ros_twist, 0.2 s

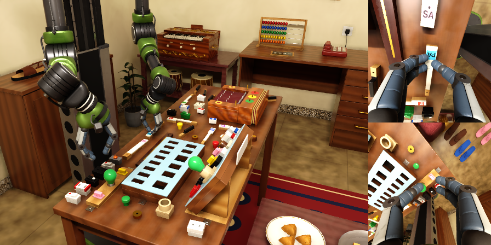R 443 -398 1019, 0 0 -100, -42 -91 0, 24, tips 0 -21 145, 12 20 147, -12 20 147. L 239 55 831, 0 0 -100, -98 -19 0, 6, tips 0 12 145, 12 -11 147, -12 -11 147. Base. Camera 1099 -889 1511, -52 72 -45, 81 58 0

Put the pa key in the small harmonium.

right_twist: {linear: {x: 0.000, y: 0.000, z: 0.000}, angular: {x: 0.00, y: 0.00, z: 0.00}}
right_gripper: {position: 0.024}
right_thumb: {thumb_x: 0.000, thumb_y: 0.000, thumb_z: 0.000}
right_index: {index_x: 0.000, index_y: 0.000, index_z: 0.000}
right_middle: {middle_x: 0.000, middle_y: 0.000, middle_z: 0.000}
left_twist: {linear: {x: 0.002, y: 0.001, z: 0.025}, angular: {x: 0.00, y: 0.00, z: 0.00}}
left_gripper: {position: 0.000}
left_thumb: {thumb_x: 0.000, thumb_y: 0.000, thumb_z: 0.000}
left_index: {index_x: 0.000, index_y: 0.000, index_z: 0.000}
left_middle: {middle_x: 0.000, middle_y: 0.000, middle_z: 0.000}
cmd_vel: {linear: {x: 0.000, y: 0.000}, angular: {z: 0.00}}
